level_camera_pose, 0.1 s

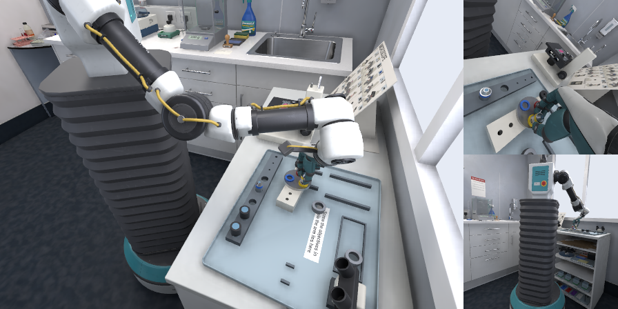R 193 487 474, 0 100 0, 3 0 100, 15, tips 15 31 124, 24 60 126, 6 62 126, -10 40 66, -22 39 59. Base. Camera 1382, -2 65 76, 100 3 0
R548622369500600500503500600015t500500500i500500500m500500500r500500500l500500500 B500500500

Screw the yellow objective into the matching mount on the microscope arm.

R548622368500600500543500590001t501512497i499495498m500495498r500500497l501500498
